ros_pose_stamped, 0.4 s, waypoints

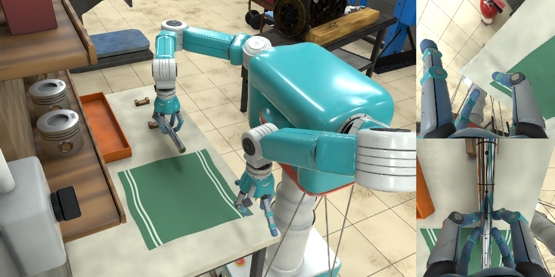R 401 -225 74, 0 -1 -100, -74 67 -1, 29, tips 0 -20 123, 23 0 123, 0 23 122, -20 0 122. L 309 220 97, -1 0 -100, 100 4 -1, 34, tips 0 24 123, 94 0 111, 0 -24 123, -92 0 112. Base. Camera 666 783 814, -30 -74 -60, -93 37 1
right_pose: {position: {x: 0.4007, y: -0.2247, z: 0.0739}, orientation: {x: 0.408, y: -0.913, z: 0.004, w: 0.002}}
right_gripper: {position: 0.0292}
right_thumb: {thumb_x: 0.0000, thumb_y: -0.0199, thumb_z: 0.1226}
right_index: {index_x: 0.0228, index_y: 0.0000, index_z: 0.1226}
right_middle: {middle_x: 0.0000, middle_y: 0.0227, middle_z: 0.1223}
right_ring: {ring_x: -0.0201, ring_y: 0.0000, ring_z: 0.1221}
left_pose: {position: {x: 0.3093, y: 0.2201, z: 0.0971}, orientation: {x: -0.694, y: -0.720, z: 0.003, w: 0.003}}
left_gripper: {position: 0.0344}
left_thumb: {thumb_x: 0.0000, thumb_y: 0.0242, thumb_z: 0.1232}
left_index: {index_x: 0.0937, index_y: 0.0000, index_z: 0.1108}
left_middle: {middle_x: 0.0000, middle_y: -0.0236, middle_z: 0.1233}
left_ring: {ring_x: -0.0920, ring_y: 0.0000, ring_z: 0.1122}
base: {forward: 0.0000, left: 0.0000, turn_left: 0.000}

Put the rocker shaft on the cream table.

right_pose: {position: {x: 0.3869, y: -0.0826, z: 0.0678}, orientation: {x: 0.404, y: -0.915, z: 0.005, w: 0.000}}
right_gripper: {position: 0.0147}
right_thumb: {thumb_x: 0.0000, thumb_y: 0.0106, thumb_z: 0.1010}
right_index: {index_x: -0.0180, index_y: 0.0000, index_z: 0.0907}
right_middle: {middle_x: 0.0000, middle_y: -0.0182, middle_z: 0.0914}
right_ring: {ring_x: 0.0184, ring_y: 0.0000, ring_z: 0.0913}
left_pose: {position: {x: 0.3100, y: 0.2180, z: 0.0813}, orientation: {x: -0.694, y: -0.720, z: 0.003, w: 0.003}}
left_gripper: {position: 0.0347}
left_thumb: {thumb_x: 0.0000, thumb_y: 0.0238, thumb_z: 0.1235}
left_index: {index_x: 0.0966, index_y: 0.0000, index_z: 0.1080}
left_middle: {middle_x: 0.0000, middle_y: -0.0241, middle_z: 0.1234}
left_ring: {ring_x: -0.0959, ring_y: 0.0000, ring_z: 0.1083}
base: {forward: -0.0001, left: 0.0000, turn_left: 0.000}
